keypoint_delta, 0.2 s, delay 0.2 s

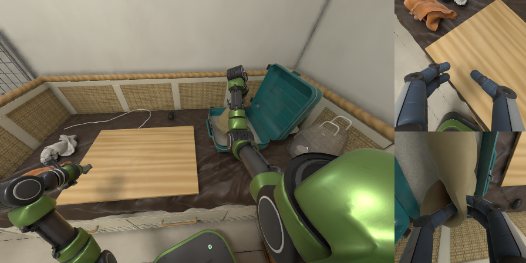R 235 483 732, -13 97 18, -98 -10 -16, 3, tips 0 -9 141, 12 11 145, -12 11 145. L -506 525 266, -44 82 37, 65 0 76, 38, tips 0 28 145, 12 -27 147, -12 -27 146. Base. Head -24 44. Camera 725, 0 70 72, 100 0 0

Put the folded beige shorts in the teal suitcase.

R549537503490499502499499504t500520489i500483492m500481491 L500500500497500496503500503t500500500i500501500m500500500 B500500500
